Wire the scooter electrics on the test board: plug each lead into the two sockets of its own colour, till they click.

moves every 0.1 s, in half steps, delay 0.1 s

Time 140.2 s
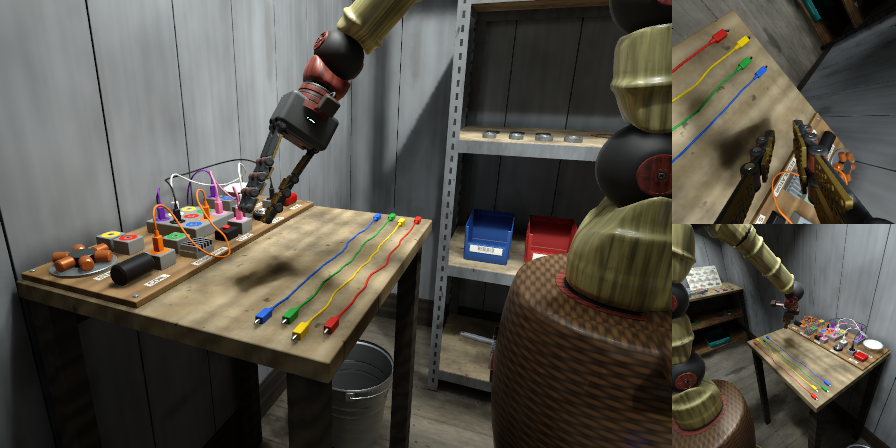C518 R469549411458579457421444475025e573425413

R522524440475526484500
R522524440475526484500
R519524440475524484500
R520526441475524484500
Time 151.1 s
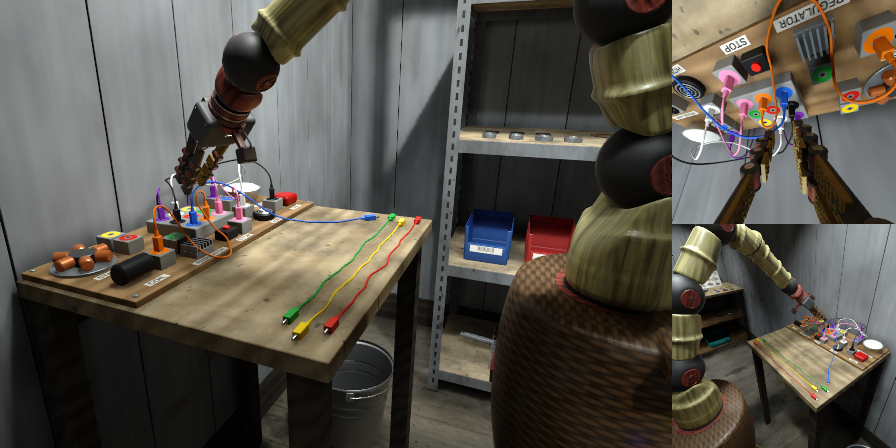C518 R431544453450572548432501427025e551434408

R557460531492486476500
R570480534489482470500
R575494535490480467500
R575498535489478466500
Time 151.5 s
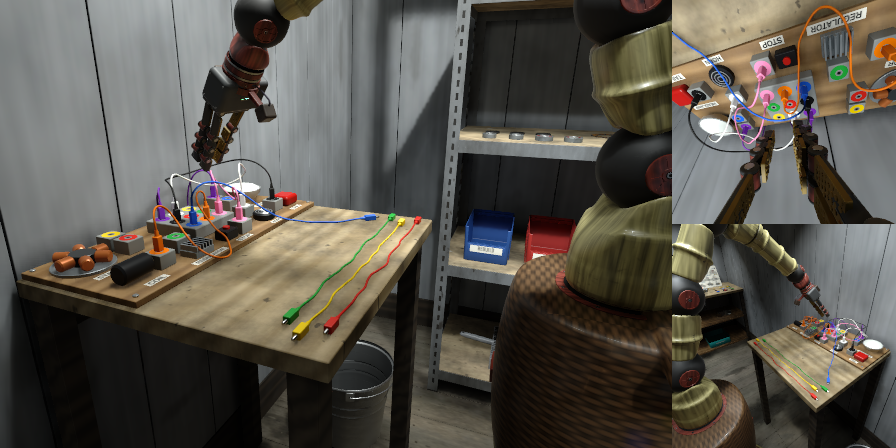C518 R440536458457581540439507421025e560428411

R575498535489478466500
R574498536489480466500
R575500535489480466500
R575502535489480466500
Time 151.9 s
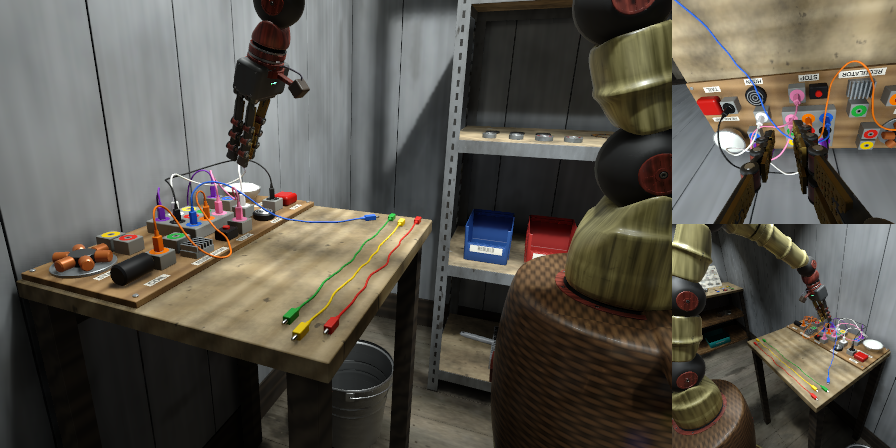C518 R457535466475593525456512411025e565426416

R574506533489478466500
R573514535487478464500
R571524533487480464500
R568528536489480466500
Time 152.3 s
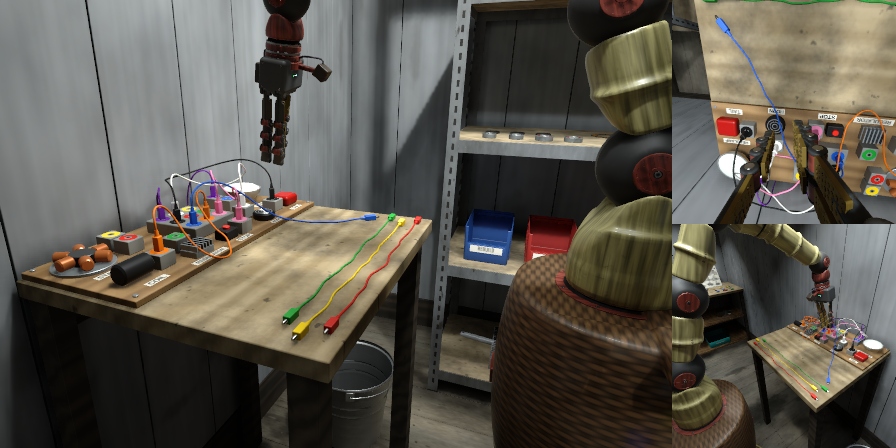C518 R469537471491598515472512405025e564427420

R569532533490480465500
R569532533490480465500
R567534531490480465500
R566534532490480465500
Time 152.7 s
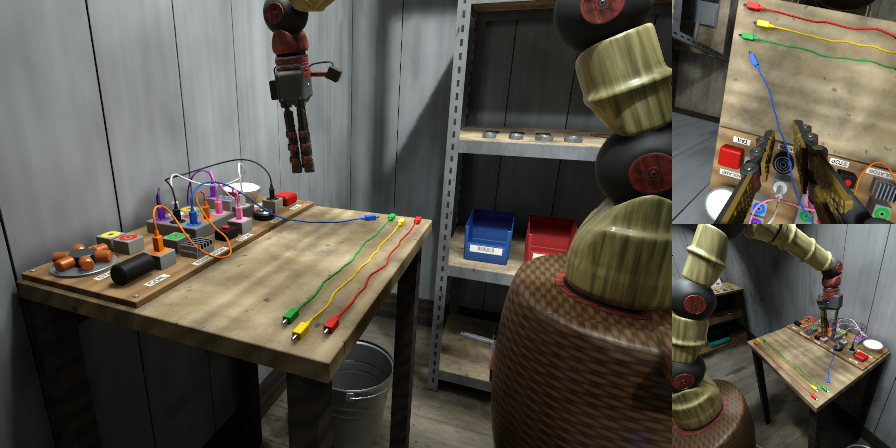C518 R483543478513599507489509401025e558431427

R566536530489480466500
R566534530489478466500
R566534530489478466500
R565534528490478465500
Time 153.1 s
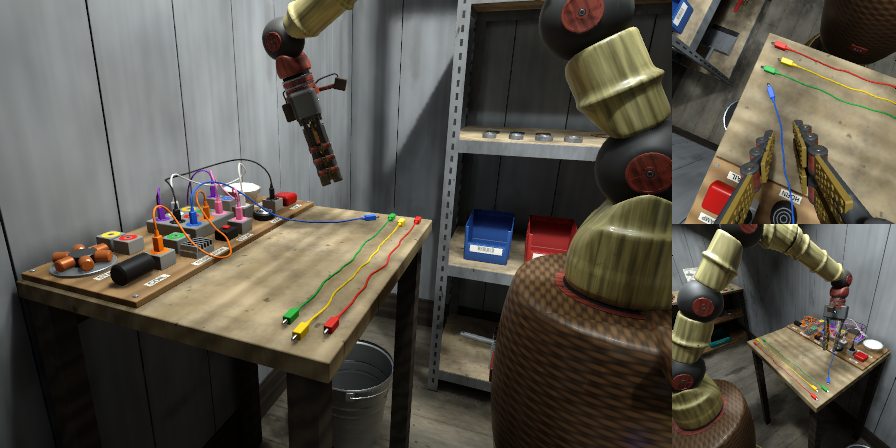C518 R497551485538592502507499400025e550439435

R562540528490480465500
R557542524491480466500
R545542518490480467500
R531536514490480467500
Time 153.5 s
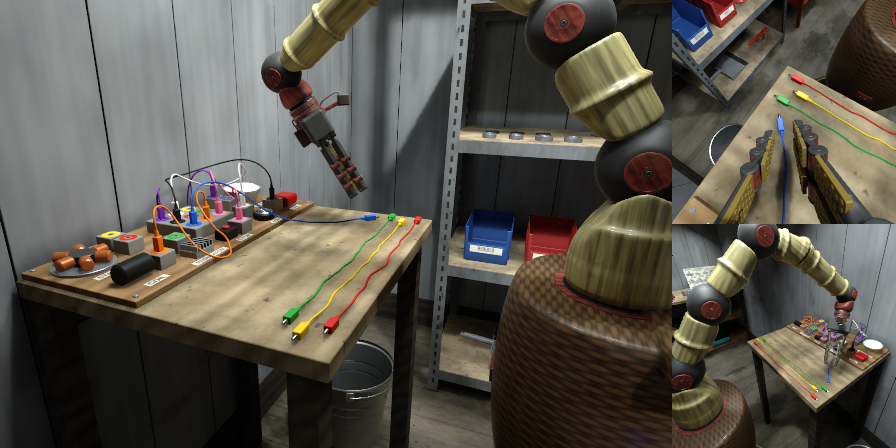C518 R508559490557582502518490402025e544445440

R518528506491482472500
R510518503494486479500
R506506501497492490500
hold
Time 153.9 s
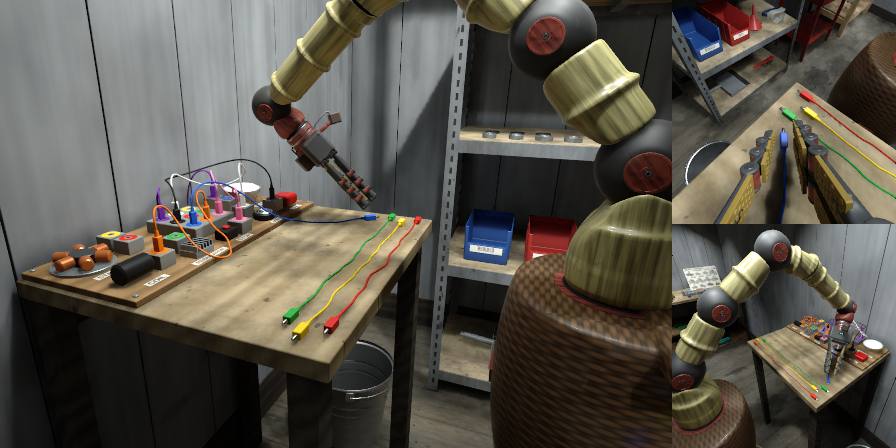C518 R512565492572569505528478407025e535454444

hold
hold
R502498499
hold
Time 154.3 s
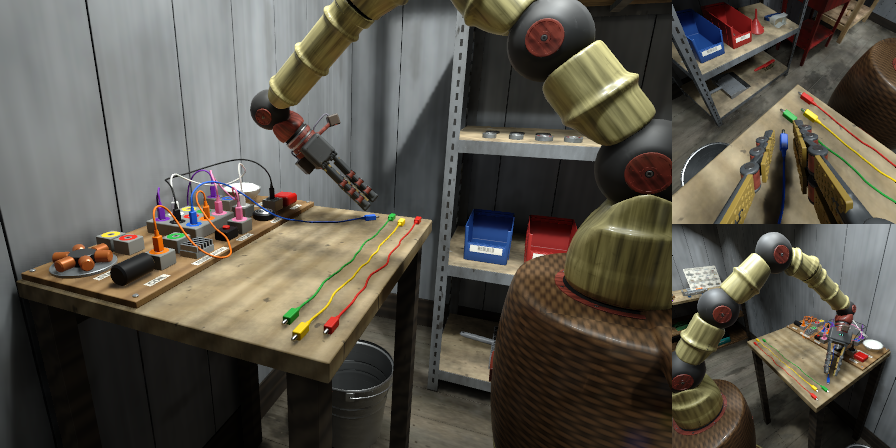C518 R512565492572569505528477407025e535454444

R502498499
R500498497
hold
hold
hold
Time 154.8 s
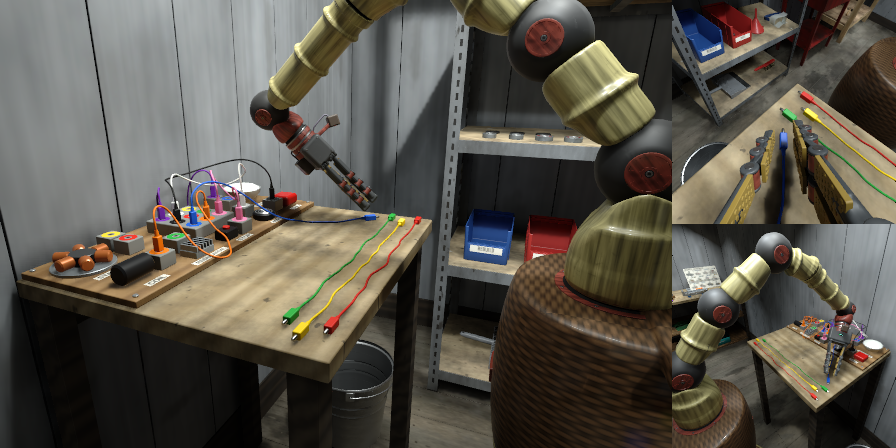C518 R512566491572569505528478407025e535455444

R504508495500500500492
R504520492500502500500
R502524493
R502520499
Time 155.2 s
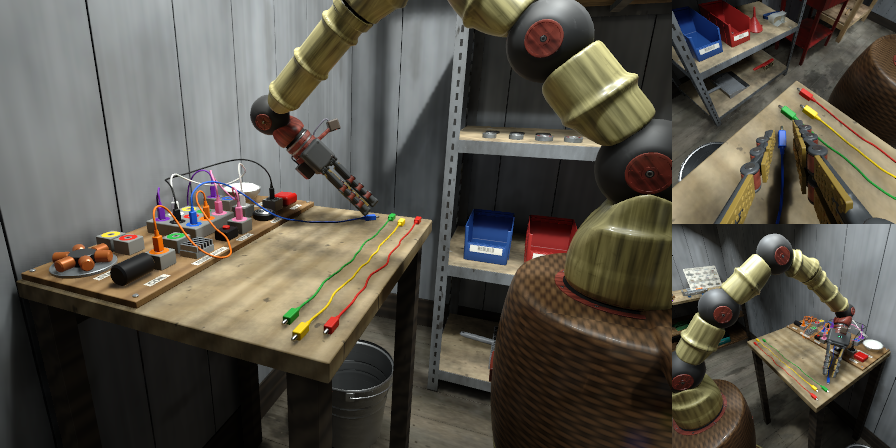C518 R512569490572569504527477406022e534455444

R502516499500500500495
R504512499
hold
R502500499
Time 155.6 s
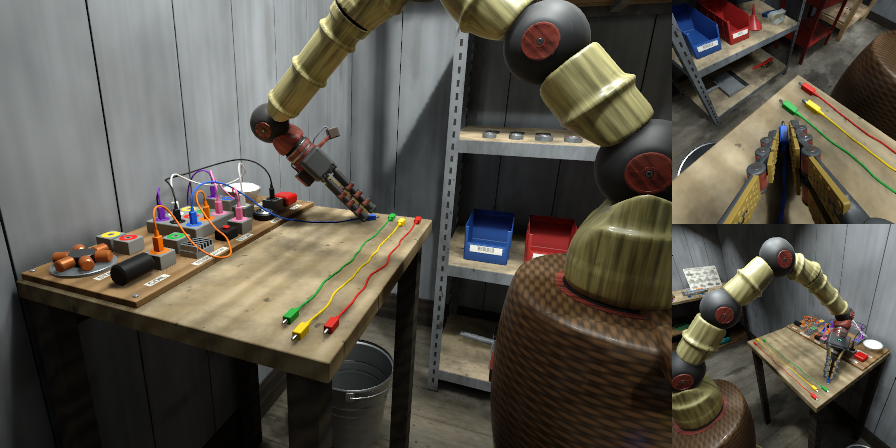C518 R512572490573569504527477406014e533458445

R502500499500500500486
hold
hold
hold
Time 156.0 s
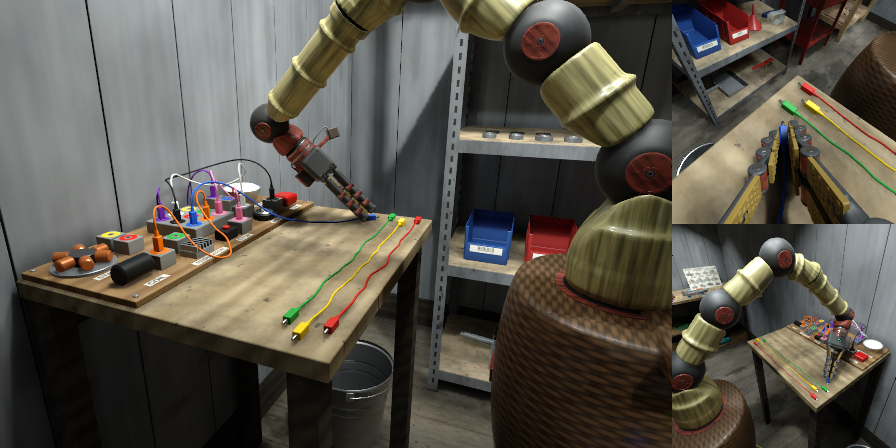C518 R512572490573568504527477407012e532458445

hold
R501500502
hold
hold
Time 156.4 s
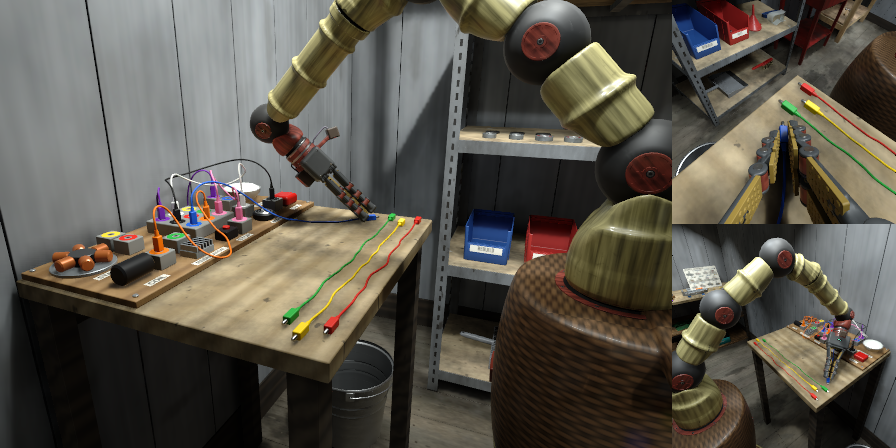C518 R512572490573568504527477407011e532458445

R500486503500500510500
R494466505498502520500
R479434512495504529500
R462412519493506536500
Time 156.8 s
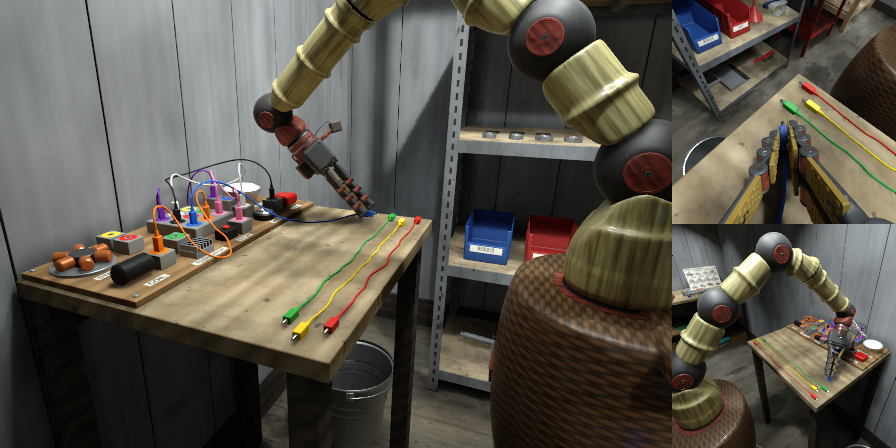C518 R511568491567574503528478407011e535454444

R441412531492506539500
R428426538492504539500
R419438543492504539500
R419442543492504539500
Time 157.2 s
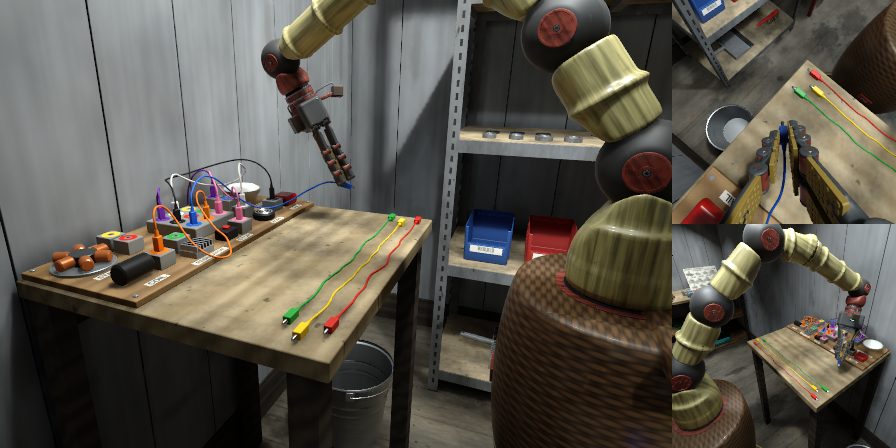C518 R498552498544590496530481407011e545446444

R419448543492504539500
R415456544492504539500
R410464544494506541500
R408472544494506541500
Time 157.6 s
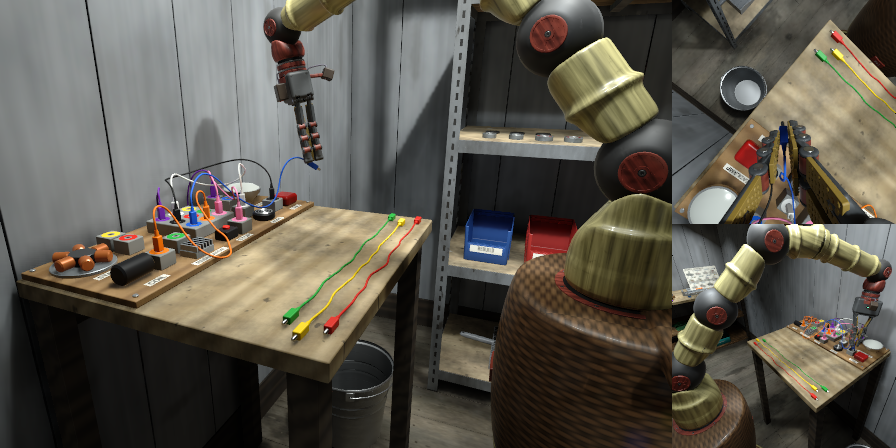C518 R478541508515598489532485406011e546448450

R408476544494506541500
R408478544494504541500
R406478543494504541500
R406480535492504542500
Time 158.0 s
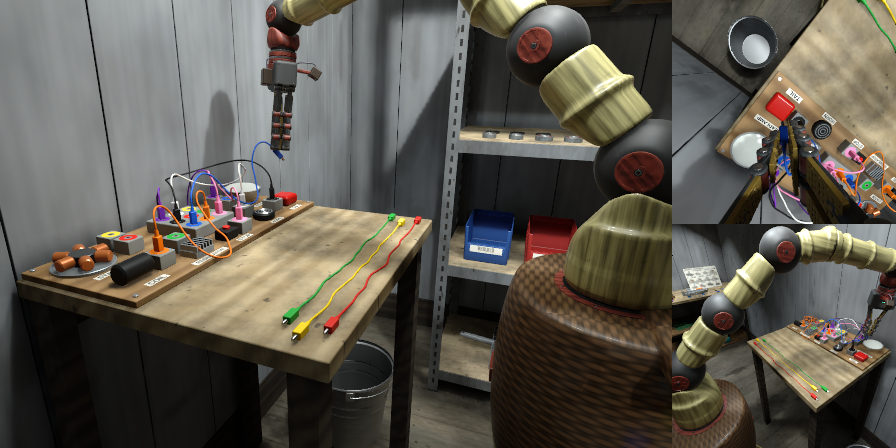C518 R459537518488598484532489406011e544454458

R409484510492506542500
R416488477494506541500
R436498434494506541500
R456514408494506541500
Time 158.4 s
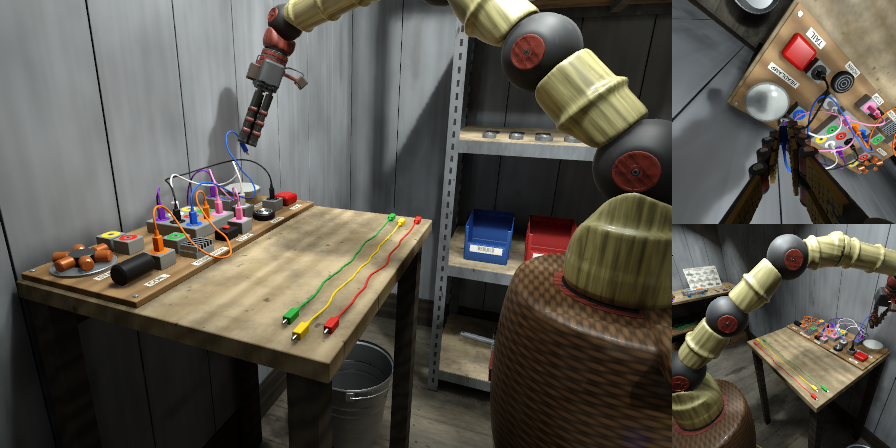C518 R443535517464591480532492405011e544456460

R478552416491506540500
R491584443491504537500
R500598474492504532500
R503584490496504524500
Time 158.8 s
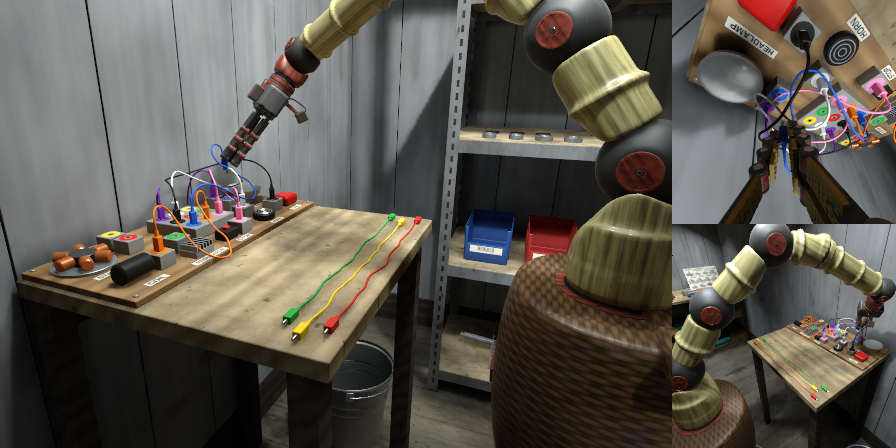C518 R438547503440577478530496405011e549448453

R506556495497502512500
R505532494
R504512495
R504504495500500500500
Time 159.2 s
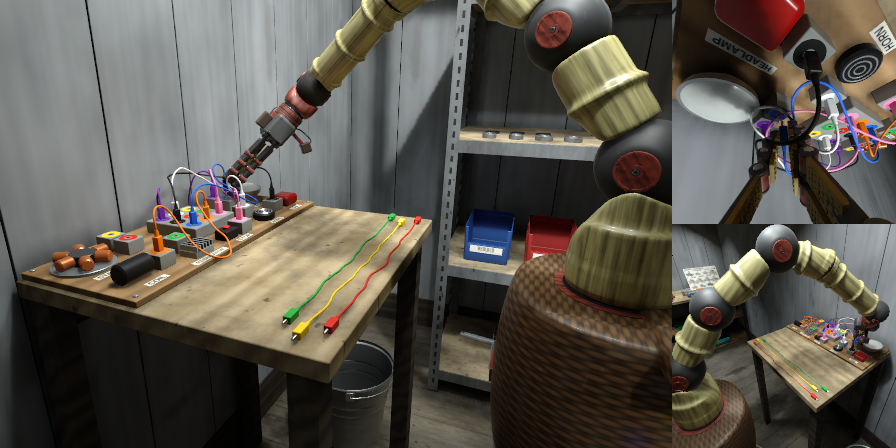C518 R438557503434571477529496404011e549452456

R502500496
hold
hold
hold
R502496496
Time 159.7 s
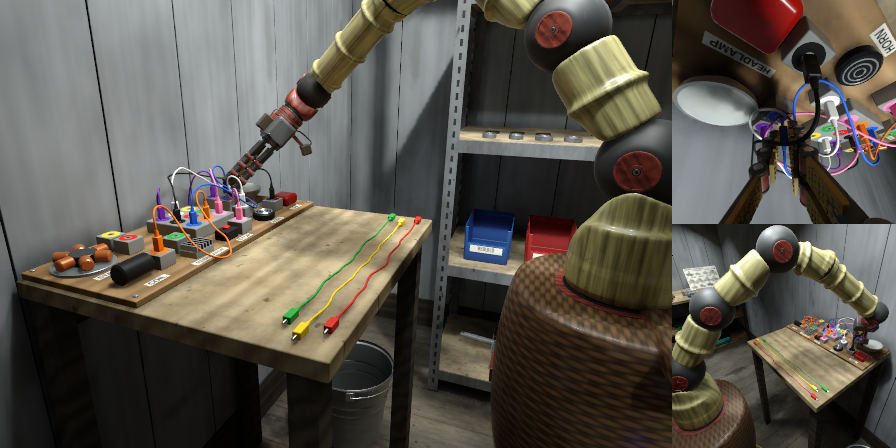C518 R438558502433571477529496404011e549452456

R502494496
hold
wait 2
R500504497
R502508499
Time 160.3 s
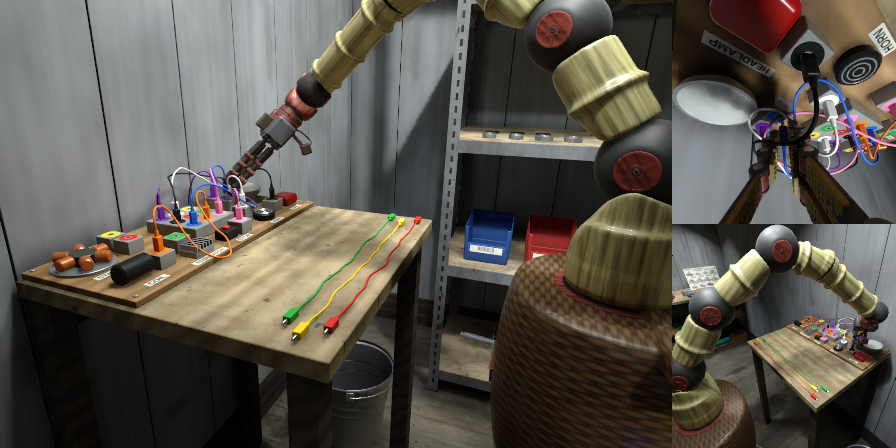C518 R438558502433571477529496404011e549452456

R501508504
R504500512
R514496515
R522496516
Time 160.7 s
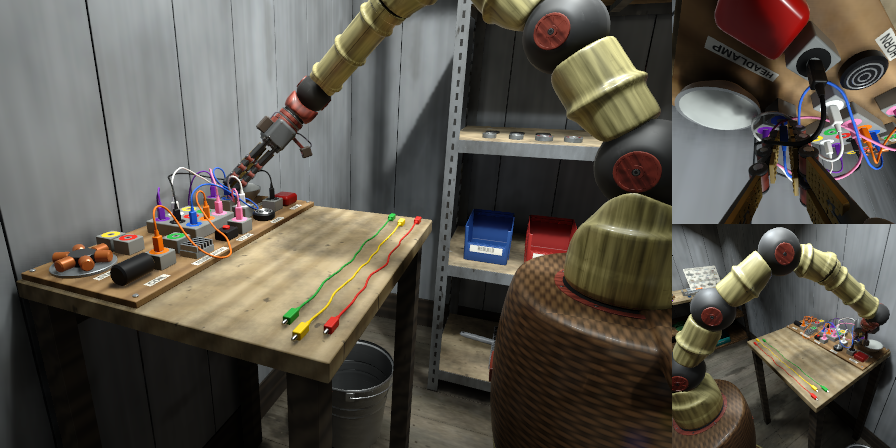C518 R439559504434571477529496404011e549453458

R525496513
R521496511
R516496508
hold
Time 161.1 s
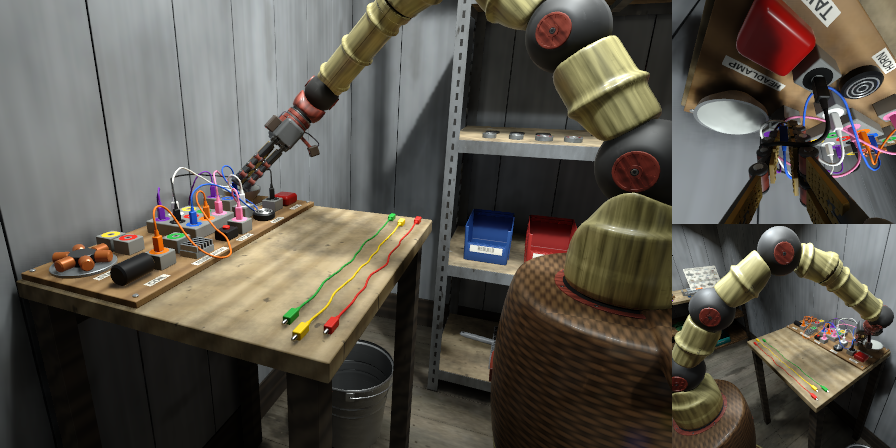C518 R443559507433571477529496404011e550453459

R495496494
R485494487
R479494483
R481494485
